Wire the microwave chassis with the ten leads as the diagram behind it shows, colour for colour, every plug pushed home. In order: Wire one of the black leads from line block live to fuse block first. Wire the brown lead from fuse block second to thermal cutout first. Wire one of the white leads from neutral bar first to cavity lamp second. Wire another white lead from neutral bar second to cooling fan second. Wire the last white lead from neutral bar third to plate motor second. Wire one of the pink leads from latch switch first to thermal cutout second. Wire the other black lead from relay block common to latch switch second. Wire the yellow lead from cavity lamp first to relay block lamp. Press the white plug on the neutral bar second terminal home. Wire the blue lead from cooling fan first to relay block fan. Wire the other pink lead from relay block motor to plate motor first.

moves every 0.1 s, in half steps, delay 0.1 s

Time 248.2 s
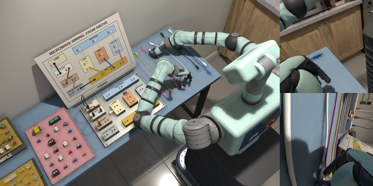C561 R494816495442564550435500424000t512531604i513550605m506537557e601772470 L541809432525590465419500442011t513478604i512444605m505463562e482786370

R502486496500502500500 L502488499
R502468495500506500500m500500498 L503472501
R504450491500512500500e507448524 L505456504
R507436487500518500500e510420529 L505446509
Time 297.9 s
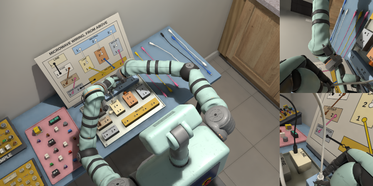C561 R434804420474579444409500541001t514529604i514548606m506538553e539762420 L440769411471587541432512427000t508462605i514459605m505462553e420784329

hold
hold
R503506498t500515495i502485494
R504506500t501519492i503481491
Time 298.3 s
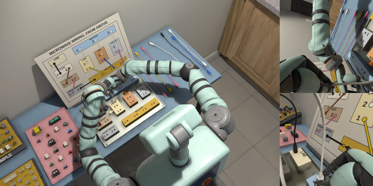C561 R434804420474579444409500541001t515529604i514548606m506538553e539762420 L440769411471587541432512427000t508462605i514459605m505462553e420784329

Rt501520492i503480491
hold
hold
hold
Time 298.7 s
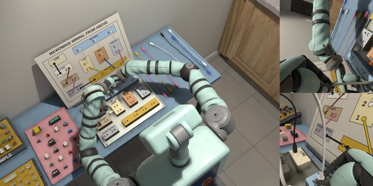C561 R435804421474579444409499541001t515529604i513548605m506538553e539762420 L440769411471587541432512427000t508462605i514459605m505462553e420784329

R502506496
R502508496
R502508496
R502510496
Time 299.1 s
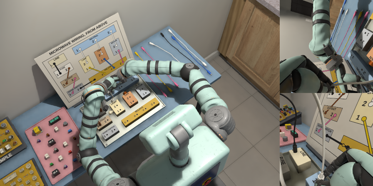C561 R435804421474579444409499541001t515529604i513548605m506538553e539762420 L440769411471587541432512427000t508462605i514459605m505462553e420784329

hold
hold
Rt499519493
hold
hold
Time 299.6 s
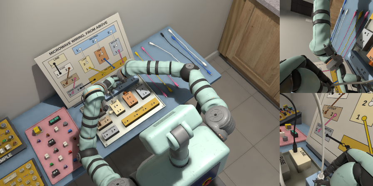C561 R435804420474579444409499541001t515529604i513548605m506538553e539763420 L440769411471587541432512427000t508462605i514459605m505462553e420784329

R502510496
hold
R502512496
hold
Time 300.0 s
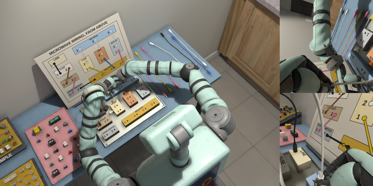C561 R435805420474579444409499541001t515529604i513548605m506538553e539763420 L440769411471587541432512427000t508462605i514459605m505462553e420784329

R503512498
Rt498519492i504479490
hold
hold
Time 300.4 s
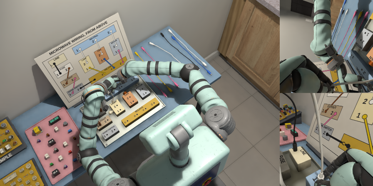C561 R435805420474579444409499541001t515529604i514548605m506538553e539763420 L440769411471587541432512427000t508462605i514459605m505462553e420784329

hold
R502502496
R501498497t498515495i502484494
Rt500505498i501494498
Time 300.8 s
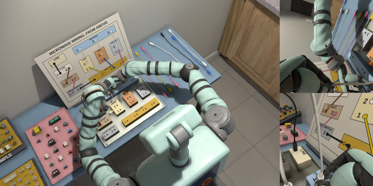C561 R435805420474579444409500541001t514529604i514548605m506538553e539763420 L440769411471587541432512427000t508462605i514459605m505462553e420784329

Rt501500500i501500500
Rt501499500i501501500
Rt500499500i500502500
Rt500498500i500502500
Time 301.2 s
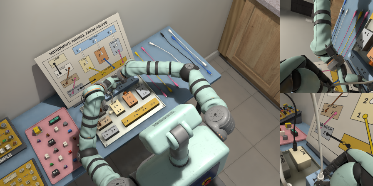C561 R435806420475579444409500541004t515527605i514550606m506538553e539763420 L440769411471587541432512427000t508462605i514459605m505462553e420784329

Rt499494500i499506500m500500501
Rm500501503
Rt498497500m500500504
Rm500499507
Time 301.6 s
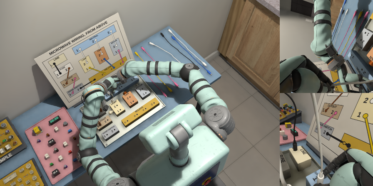C561 R435806420475579444409500541012t514522605i513555606m506538555e539763420 L440769411471587541432512427000t508462605i514459605m505462553e420784329

hold
Rm500500503
Rm500500502
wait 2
R512480509m500500501
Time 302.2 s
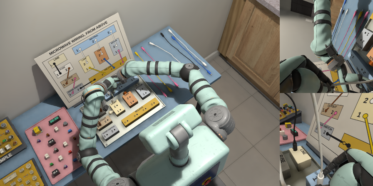C561 R435806420475579444409500541012t513522605i513556606m506537561e539763420 L440769411471587541432512427000t508462605i514459605m505462553e420784329

R524464518
R531466515499504503500
R535480505497508506500e539490512
R535490496495512507500
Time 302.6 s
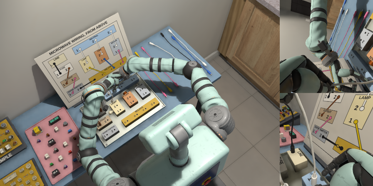C561 R439801424473579445410499543012t513522605i513556606m506537562e544760422 L440769411471587541432512427000t508462605i514459605m505462553e420784329

R531496489494516510500
R526506481492520514500
R522512474490524515500
R515514469488524516500
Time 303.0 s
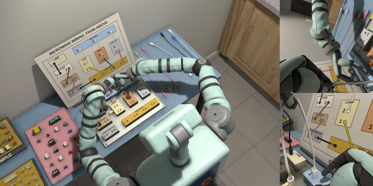C561 R445800422460574445416494554012t513522605i513556606m506537562e555759424 L440769411471587541432512427000t508462605i514459605m505462553e420784329

R509514463488522516500
R502512460492518514500
R497506463493516513500
R489504469496514509500
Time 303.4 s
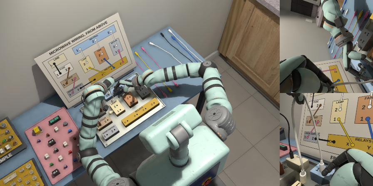C561 R446803415443564448427490567012t513522605i513556606m506537562e561766422 L440769411471587541432512427000t508462605i514459605m505462553e420784329

R484502472497508506500
R483498475498504504500
R484496479
R490494487
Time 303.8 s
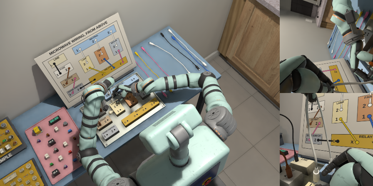C561 R443804409437559450432489573012t513522605i513556606m506537562e561779417 L440769411471587541432512427000t508462605i514459605m505462553e420784329

hold
hold
hold
hold
R496496500
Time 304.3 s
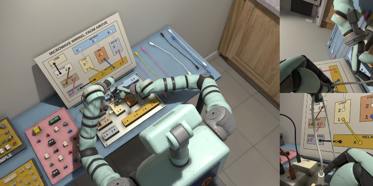C561 R442804408436559450432488573012t513522605i513556606m506537562e560780416 L440769411471587541432512427000t508462605i514459605m505462553e420784329

R493492499
hold
R499496498
hold
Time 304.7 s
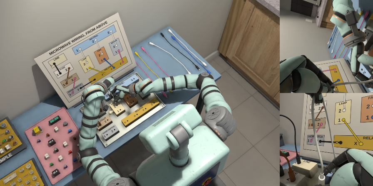C561 R441803408436559450432488573012t513522605i513556606m506537562e559780417 L440769411471587541432512427000t508462605i514459605m505462553e420784329

hold
R503496498
R505494497
hold
hold
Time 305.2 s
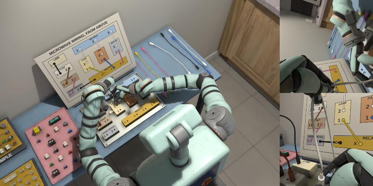C561 R441803408436559450432488573012t513522605i513556606m506537562e559780417 L440769411471587541432512427000t508462605i514459605m505462553e420784329

hold
Rt500505500i500493500
hold
Rt500505500i501493499
Rt500505500i501492499
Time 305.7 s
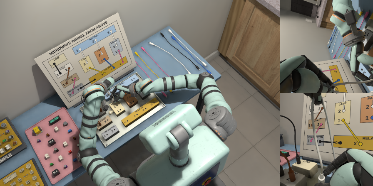C561 R442803408436559450432488573005t513526605i513550606m506537562e559780417 L440769411471587541432512427000t508462605i514459605m505462553e420784329

Rt500505500
Rt500503499i500496499
Rt500508497i501493497m500500498
Rt501511495i502489495m500500497
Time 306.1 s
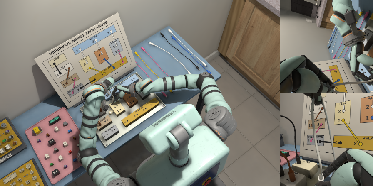C561 R442803408436559450432488573003t513527605i513548606m506537562e559780417 L440769411471587541432512427000t508462605i514459605m505462553e420784329

Rt501511496i502490496
Rt501512497i502489496m500500497
hold
Rm500500497
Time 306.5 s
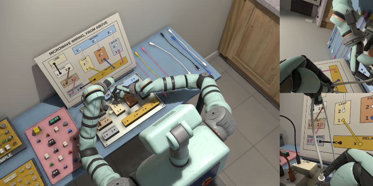C561 R442803408436559450432488573002t513528604i514547605m506537558e559780417 L440769411471587541432512427000t508462605i514459605m505462553e420784329

hold
R502494496501500497500t501512496i502487495m500500497 L501500497t506484495
R507486492502500495500t501513496i502486495 L501506497
R509484488503500489500m500500498 L502510496
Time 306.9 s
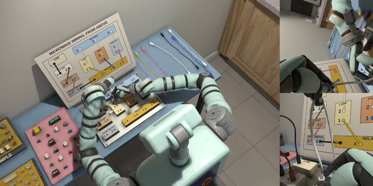C561 R442802408437560451432489573001t513528605i514548605m506537555e559779417 L440770411471587541432512427000t508463605i514459605m505462553e420784329

R510488485506500483500m500500498 L502510496
R512490484506500478500 L501508497
R512490481506500478500 L501508497
R512492484505500481500e485464513 L502510495
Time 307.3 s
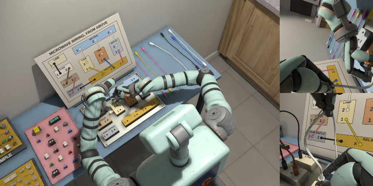C561 R445801405446570453432496573001t512528605i513547606m506537553e558774419 L440772411471587541432512427000t508463605i514460605m505461553e421786328

R509498488505500484500 L502510495
R507500492504498486500 L502508496
hold
hold
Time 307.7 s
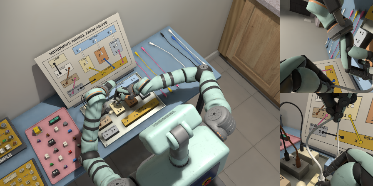C561 R446801403454577455431501572001t512528605i513547606m506537553e556769421 L440775410471587541432512427000t508463605i514460605m505461553e421788326

R501496497t502513495
hold
hold
hold
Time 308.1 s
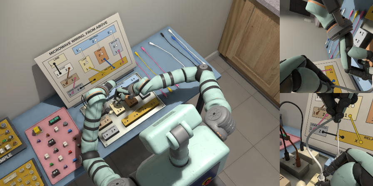C561 R446801403454577455431501572001t513528604i513547606m506537553e556768421 L440775410471587541432512427000t508463605i514460605m505461553e421788326

R500496496
hold
hold
hold
R500502500498500504500
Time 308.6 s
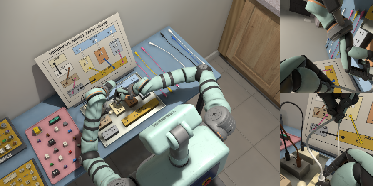C561 R446801403454577455431501572001t513528604i513547606m506537553e556768421 L440775410471587541432512427000t508463605i514460605m505461553e421788326

R501506502497500506500
R502506499
R501504497
R501504497
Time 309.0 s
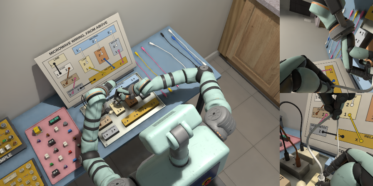C561 R446802403452575454431500572001t513528604i513547606m506537553e557770421 L440775410471587541432512427000t508463605i514460605m505461553e421788326

R501504497
R502504499
R502504499
R502506499
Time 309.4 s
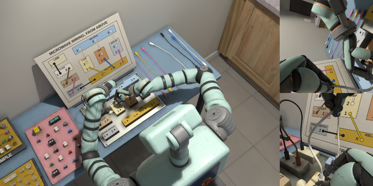C561 R446803403452575454431500572001t513528604i513547606m506537553e557771420 L440775410471587541432512427000t508463605i514460605m505461553e421788326

R502506499
hold
R501504497
hold
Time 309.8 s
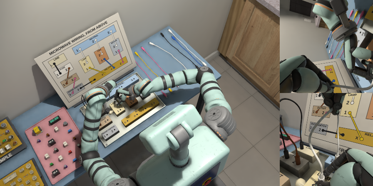C561 R446804404452575454431500572001t514528604i513547606m506537553e557771420 L440775410471587541432512427000t508463605i514460605m505461553e421788326

hold
R501504497t501515495i503485494
R501506497t502519493i504481491
R501508497i504480491
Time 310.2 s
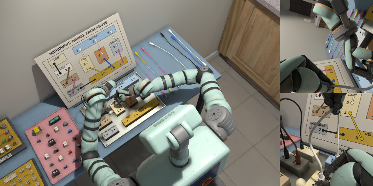C561 R446804403452575454431500572001t514528604i514547606m506537553e557772420 L440775410471587541432512427000t508463605i514460605m505461553e421788326

R501508497t501520492
Ri504481491m500501500
hold
hold
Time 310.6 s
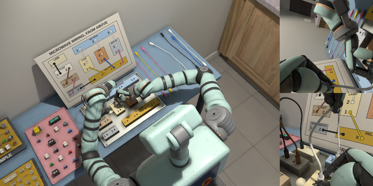C561 R446804403452575454431500572001t515529604i513547605m506537553e557772420 L440775410471587541432512427000t508463605i514460605m505461553e421788326

R502508499i504480490
R502510499
R501512497
R501512497
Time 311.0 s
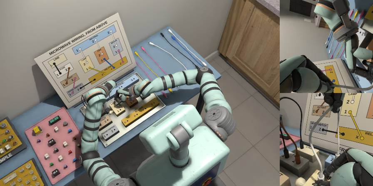C561 R446805403452574454431500572001t515529604i514547605m506538553e557772420 L440775410471587541432512427000t508463605i514460605m505461553e421788326

hold
hold
R503512498
R503514498t498520492i504479490
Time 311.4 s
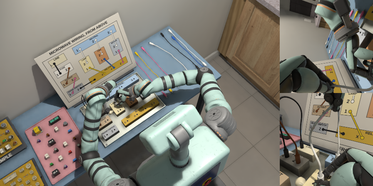C561 R446805403452574454431500572001t516529604i514547605m506538553e557772420 L440775410471587541432512427000t508463605i514460605m505461553e421788326

hold
hold
R501502497
R501500497t498516494i503484493
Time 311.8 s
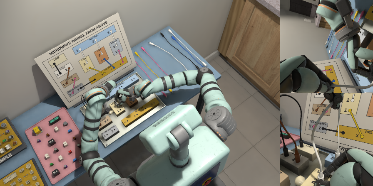C561 R446806404452574454431500572001t516529604i514547605m506538553e557773420 L440775410471587541432512427000t508463605i514460605m505461553e421788326

R501500497t500505498i501494498 Lt505492497i501506497m500501501
Rt501500500i500501500 Lt504508501i499492501m500502504
Rt501499500i500501500 Lt505516500i498482501m500502506
Rt500498500i500502500 Lt506516500i498481501
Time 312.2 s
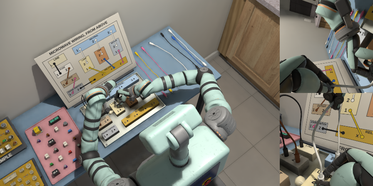C561 R446806404452575454431500572003t516528604i513548605m506538553e557773420 L440775410471587541432512427000t508463605i514459604m505462554e421788326

Rt500498500i500502500 Lt503514499m500500502
Rt499495500i499506500m500500501 Lt501507500i500495500m500500502
Rt498496500i499506500m500500502 Lt499503500
Rt497498500m500499503 Lm500500502
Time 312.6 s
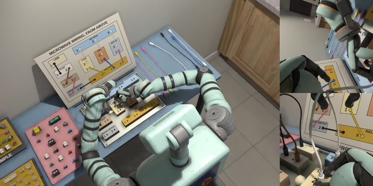C561 R446806404452575454431500572007t516525604i513551605m506538553e557773420 L440775410471587541432512427015t513480605i513441605m505463559e421788326

Rm499499506 Li500501500m500500502
R503494501m499499504 L501496497
R508480507t499500500m500501503 L503488494m500500502
R516464512m500500502 L507480489e501494506
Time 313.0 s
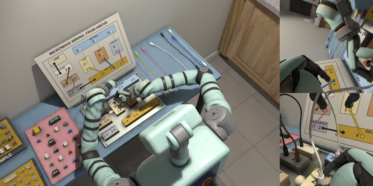C561 R447806404452575454431500572011t513523604i513556605m505537558e557772420 L440775410471587541432512427015t512480605i513441605m505463561e421788326

R521448516 L508472486e500490509
R522436518m500500502 L510468485
R521428516m500500502 L510464485
R521424516 L510462485
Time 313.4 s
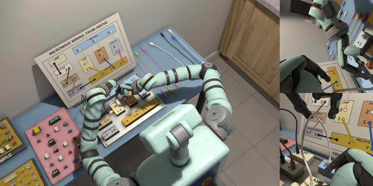C561 R451796407452575454431500572011t513523604i513556605m505537560e561765423 L442770408471587541432512427015t512480605i513441605m505464562e421785328

R522416518 L509460483
R521416516 L509460483
R513446507 L507474489
R504480500
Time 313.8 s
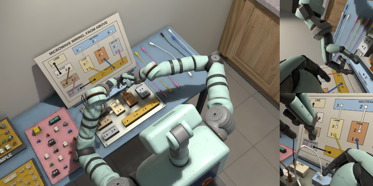C561 R455778412452575454431500572011t513523604i513556605m505537562e566752425 L444761405471586541432512427015t512480605i513441605m505464562e418779330

hold
hold
hold
L501496497
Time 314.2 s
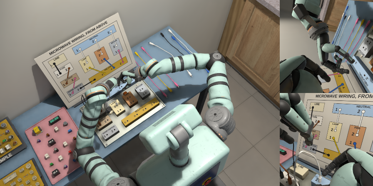C561 R456776412452575454431500572011t513523604i513556605m505537562e567750425 L444761405471587541432512427015t512480605i513441605m505464562e417778330

hold
L501496497
L501496497
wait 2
R514472508 L526494465t500497499i500502499e497504495
R526448517502498499500 L548492434497500499500t501493499i501507499m500500499e489500488
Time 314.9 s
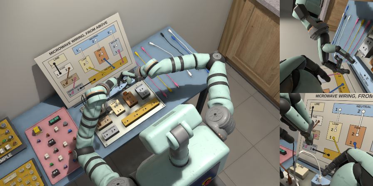C561 R456776412452575454431500572011t513523604i513556605m505537562e567751425 L445760404471587541432512427015t512480605i513442605m505463562e417778330

R522450515508494498500 L545492438494502497500t501498500i500502500m499500500
R511462512514490497500 L536494454492504493500t500495499i500505499m500500499
R504476511519486496500 L526500469489504493500t500502500i499498500m500500501
R497482511522484494500 L519500478485504490500
